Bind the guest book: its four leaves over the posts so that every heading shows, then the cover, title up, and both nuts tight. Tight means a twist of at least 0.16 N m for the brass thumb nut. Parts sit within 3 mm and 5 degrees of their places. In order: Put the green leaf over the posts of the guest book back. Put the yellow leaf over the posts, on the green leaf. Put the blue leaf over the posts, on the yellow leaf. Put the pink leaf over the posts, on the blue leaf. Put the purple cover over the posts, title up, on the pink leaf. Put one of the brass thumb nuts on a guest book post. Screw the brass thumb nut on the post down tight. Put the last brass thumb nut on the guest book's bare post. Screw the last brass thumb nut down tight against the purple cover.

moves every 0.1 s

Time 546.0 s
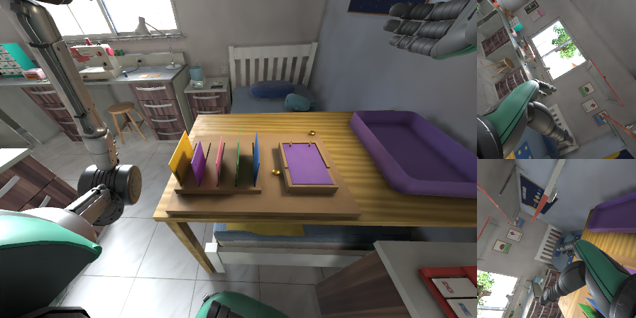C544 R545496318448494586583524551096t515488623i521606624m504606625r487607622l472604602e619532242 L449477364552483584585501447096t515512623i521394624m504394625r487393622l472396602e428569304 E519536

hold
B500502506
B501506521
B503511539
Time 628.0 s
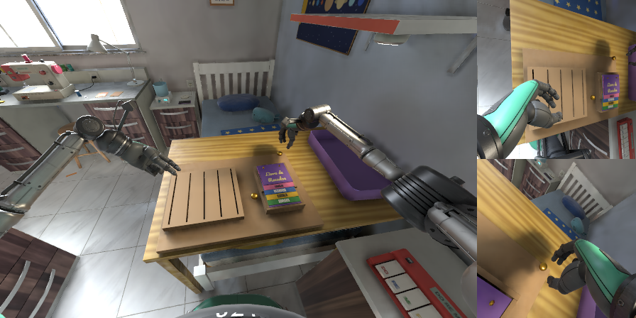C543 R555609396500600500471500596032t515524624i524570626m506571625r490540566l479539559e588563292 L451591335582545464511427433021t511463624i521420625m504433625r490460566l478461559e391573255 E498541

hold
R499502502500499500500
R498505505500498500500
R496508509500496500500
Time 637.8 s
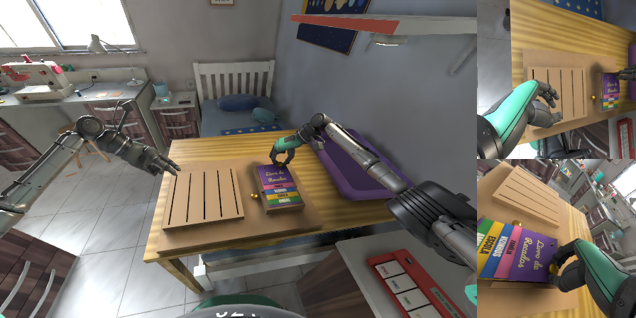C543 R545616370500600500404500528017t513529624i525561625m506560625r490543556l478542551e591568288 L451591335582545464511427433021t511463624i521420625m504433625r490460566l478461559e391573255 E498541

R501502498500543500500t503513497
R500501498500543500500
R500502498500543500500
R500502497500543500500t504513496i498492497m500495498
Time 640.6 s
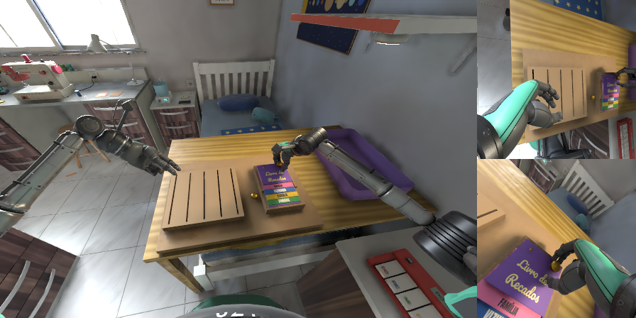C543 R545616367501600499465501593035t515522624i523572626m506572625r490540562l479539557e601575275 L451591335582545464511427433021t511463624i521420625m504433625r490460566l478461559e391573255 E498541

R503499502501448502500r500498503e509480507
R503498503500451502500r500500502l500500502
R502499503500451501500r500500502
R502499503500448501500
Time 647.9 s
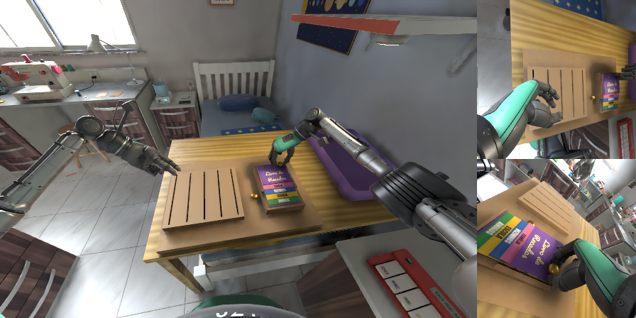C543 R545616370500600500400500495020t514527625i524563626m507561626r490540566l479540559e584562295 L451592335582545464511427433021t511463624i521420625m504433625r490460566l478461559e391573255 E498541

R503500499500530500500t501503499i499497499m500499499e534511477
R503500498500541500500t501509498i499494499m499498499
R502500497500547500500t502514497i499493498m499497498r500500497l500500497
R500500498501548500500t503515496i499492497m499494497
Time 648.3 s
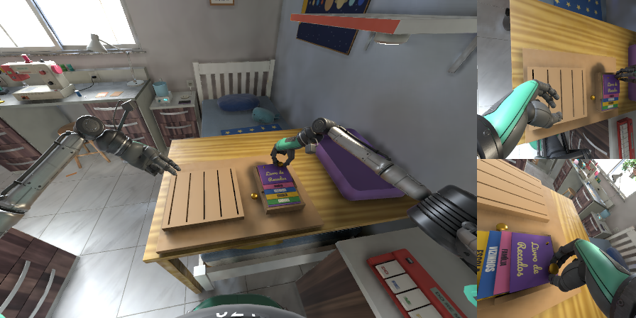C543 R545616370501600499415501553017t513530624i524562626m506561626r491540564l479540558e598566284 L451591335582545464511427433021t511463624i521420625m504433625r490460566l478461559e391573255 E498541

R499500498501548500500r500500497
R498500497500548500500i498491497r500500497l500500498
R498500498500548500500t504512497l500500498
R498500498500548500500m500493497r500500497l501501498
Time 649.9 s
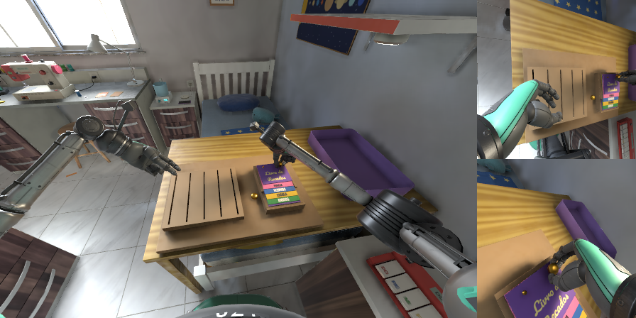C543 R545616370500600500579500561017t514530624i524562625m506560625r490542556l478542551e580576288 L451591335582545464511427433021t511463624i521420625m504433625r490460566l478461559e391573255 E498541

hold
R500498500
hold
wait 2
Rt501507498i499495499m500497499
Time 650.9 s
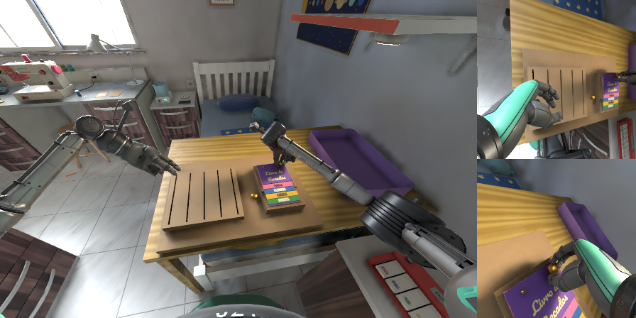C543 R545615370500600500576500565021t514527625i524564626m506561625r490543556l478542551e581576288 L451591335582545464511427433021t511463624i521420625m504433625r490460566l478461559e391573255 E498541

R499499500500493500500t500498500i500503500m500503500
R499499500500495500500t501493500i500507500m500509500r500498504l500499503
R499500500500497500500t501496500r500499503
Rr500498507l501498506
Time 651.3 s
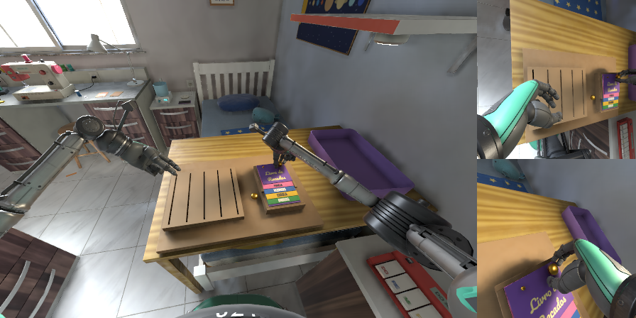C543 R545615370500600500571500571033t515522625i524570626m506569625r490542558l478541553e583576287 L451591335582545464511427433021t511463624i521420625m504433625r490460566l478461559e391573255 E498541

R500500500r500500504l501499504
Rr500500504l500500503
Rr500500502l500500502
R500499500500498500500r500500502
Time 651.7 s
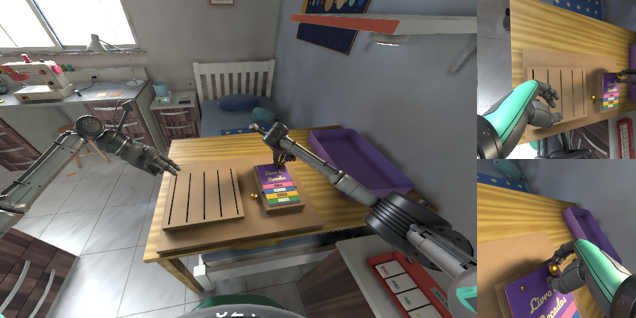C543 R545615370500600500571500571034t515522625i524571626m506571626r490542563l478540557e583576287 L451591335582545464511427433021t511463624i521420625m504433625r490460566l478461559e391573255 E498541

R499500499500488500500
R498500497500476501500r500500501l501500501e523496490
R500500497500463501500r500499501l501500501
R501499497500452501500
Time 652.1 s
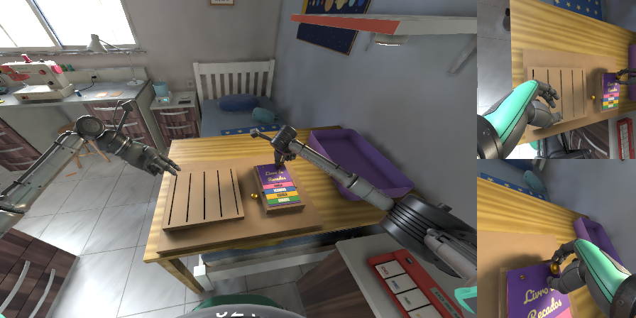C543 R544615369500600500544500590034t515522625i524571626m506571626r490541565l479539559e591574283 L451591335582545464511427433021t511463624i521420625m504433625r490460566l478461559e391573255 E498541

R502500498500447501500r500499501
R502500499500447501500
R502499501500449501500e522482494
R502498502501452501500
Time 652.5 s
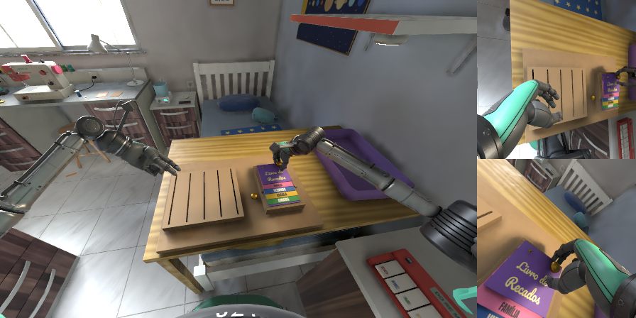C543 R544615369501600499469501595034t515522625i524571626m506571626r490540566l479539559e603568278 L451591335582545464511427433021t511463624i521420625m504433625r490460566l478461559e391573255 E498541

R503499502501454501500
R502499502500454501500
R501499502500452501500
R501499503500449501500
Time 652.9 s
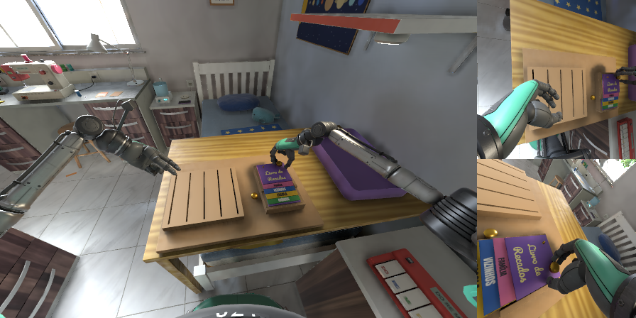C543 R545615369501600500415501553034t515522625i524571626m506571626r490540566l479539559e600565283 L451591335582545464511427433021t511463624i521420625m504433625r490460566l478461559e391573255 E498541

R500499503500449501500
R497499502500452501500
R496499501500458500500
R497499500500473500500
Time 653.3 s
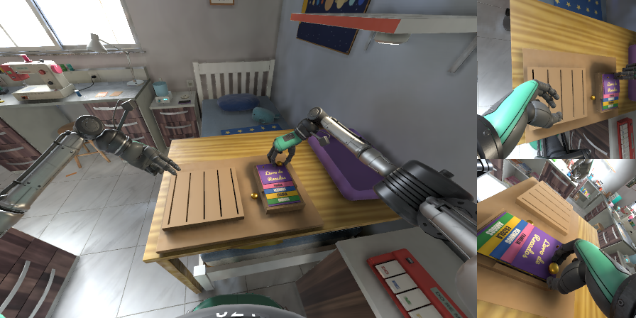C543 R545615370499600500401499486034t515522625i524571626m506571626r490540566l479539559e582560296 L451591335582545464511427433021t511463624i521420625m504433625r490460566l478461559e391573255 E498541

hold
R501500499500498499500
hold
Rt500504500i500496500m500497500
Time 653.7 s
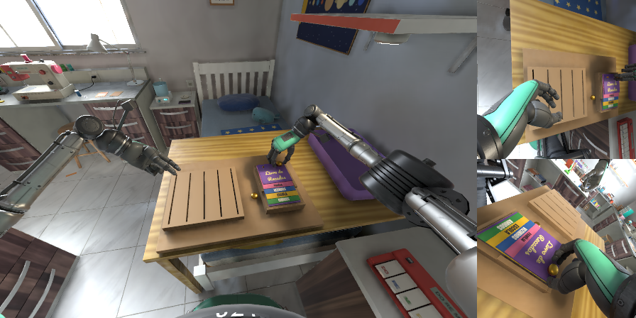C543 R544615370500600500403500477034t515522625i524571626m506571626r490540566l479539559e578558298 L451591335582545464511427433021t511463624i521420625m504433625r490460566l478461559e391573255 E498541

R500500501500501500500t500506500i500493500m500495500
R499500501500502500500t500506500m500495500
R499500500500503500500t500506500i500493500m500494500
R499501500500505500500t500501500i500493500m500494500
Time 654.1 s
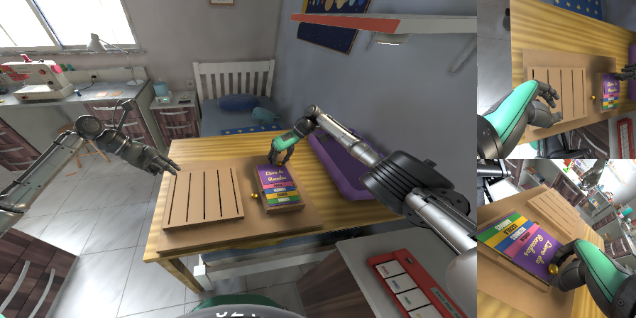C543 R544615370500600500402500479023t515527625i524564626m506565626r490540566l479539559e579559298 L451591335582545464511427433021t511463624i521420625m504433625r490460566l478461559e391573255 E498541

R499501500500506500500i500493500m500494500
R500500499500507500500i500499499m500494500
R501501500500511500500m500494500e517503491
R503501500500517500500t501504499i499496499m500499499
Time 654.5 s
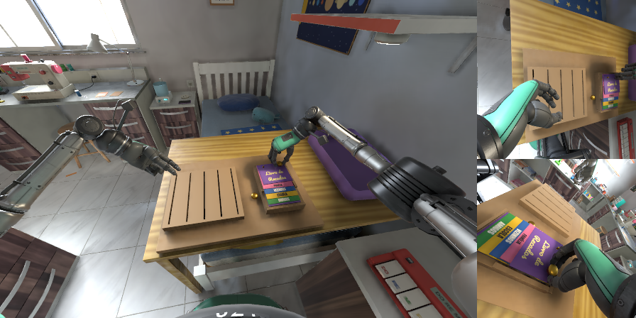C543 R544615370500600500400500491020t514526625i524562626m507559626r490540566l479539559e584561295 L451591335582545464511427433021t511463624i521420625m504433625r490460566l478461559e391573255 E498541

R503501499500529500500t501509498i499492499m500498498
R503501498500541499500t502514497i498490498m499496497r500500497l500500497
R502501498501547500500t502516496i498489497m499493497
R501500498501548500500t503516496r500500497l501500497
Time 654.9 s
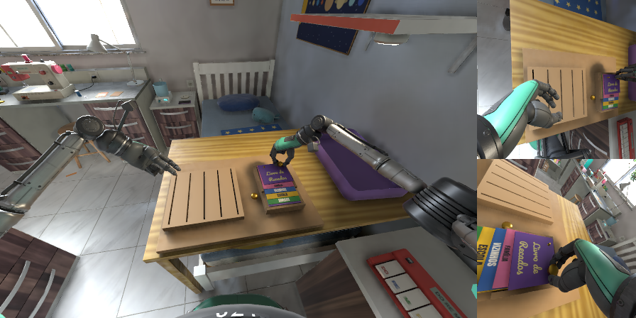C543 R545615370501600500410501544017t513527625i524560626m506559625r490540563l478539557e598565285 L451591335582545464511427433021t511463624i521420625m504433625r490460566l478461559e391573255 E498541

R499500498500547500500m500494498r500500497l501501498
R498501498500546500500t504515496l501501498
R498501498500546500500r500500497l500500498
R498501498500547500500r500501497l500500498
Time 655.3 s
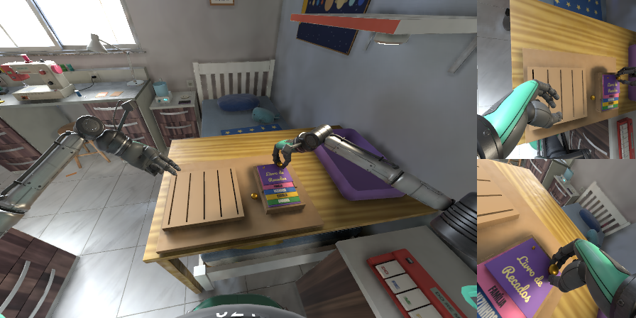C543 R545615370500600500458500591017t513528624i524560626m506559625r490540560l479540554e605565279 L451591335582545464511427433021t511463624i521420625m504433625r490460566l478461559e391573255 E498541

R498500499500548499500
R498500499500548499500t505514496r500501498l500501498
R497500499500548499500
R497500500500548499500r500501498l500501498e465510519
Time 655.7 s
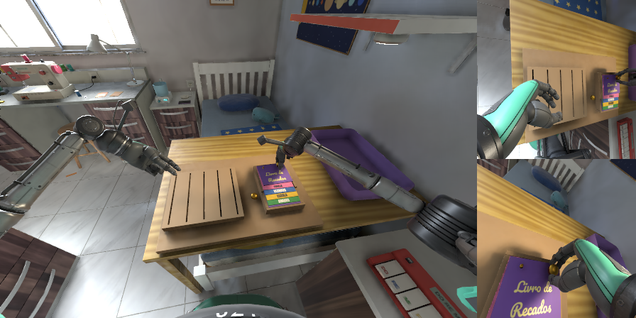C543 R545615369499600500527500596017t513528624i524560626m506559625r490541558l478541552e597571282 L451591335582545464511427433021t511463624i521420625m504433625r490460566l478461559e391573255 E498541

R498500501499548499500
R499500502499547499500
R499500502499533499500
hold
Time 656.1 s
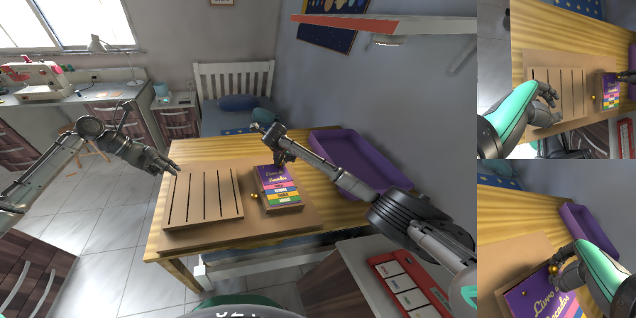C543 R545616370500600500578500563017t513528624i524560626m506559625r490542556l478541551e582574289 L451591335582545464511427433021t511463624i521420625m504433625r490460566l478461559e391573255 E498541

R498500500
hold
Rt505513497i498492497m500495497r500501499
Rt502505499i499496499m500498499r500501500
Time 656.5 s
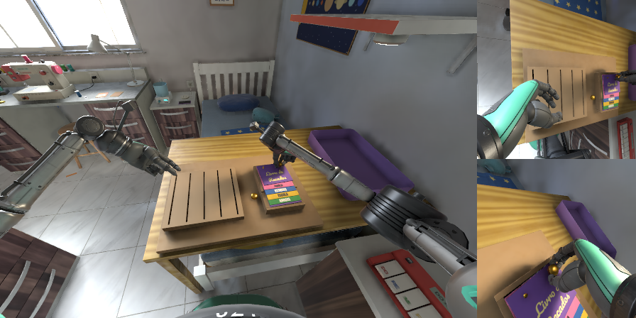C543 R545616370500600501579500561017t514528624i524560626m506559625r490542556l478541551e581574289 L451591335582545464511427433021t511463624i521420625m504433625r490460566l478461559e391573255 E498541

R498499500499498500500t499500500i500501500m500501500r500499500
R498499500499496500500t500499500i500501500m500501500r500499500
R498499500500494500500t500498500i500501500m500502500
R497499499500488500500t501498500i500502500m500502500
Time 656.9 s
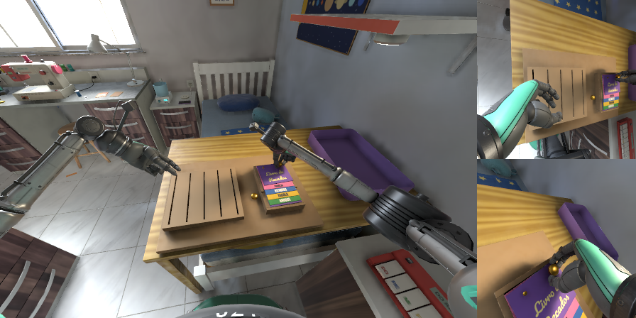C543 R545616370500600501575499566022t513526624i525562627m506562626r490542556l478541551e582574289 L451591335582545464511427433021t511463624i521420625m504433625r490460566l478461559e391573255 E498541

R497499497499480500500t501496500i500504500m500505500r500500501e519497493
R498500496499466500500t501493500i500512499m500511500r500499504l500499501
R499500496499453501500t501496500i499511498m500510499r500499503l501498505
R501499497500446501500t501500500i499506498m501509499r500499506l500499504e541487479
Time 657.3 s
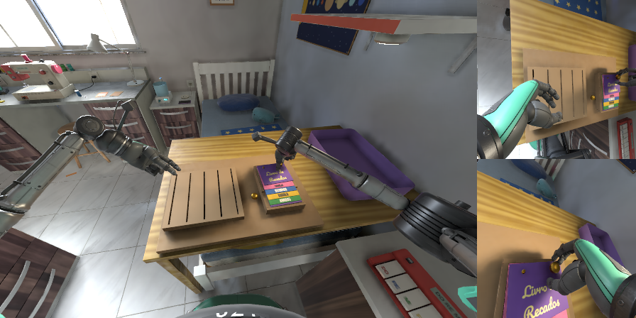C543 R544615369500600499528500596038t514520624i524574625m506573625r490541559l478540554e594572283 L451591335582545464511427433021t511463624i521420625m504433625r490460566l478461559e391573255 E498541

R503499498500445501500i499500500m500502500l501498504
R504499500500447501500i500497500m500498500l500499504
R503499501500451501500r500500502l501500504e517482495
R503499502500454501500r500500502
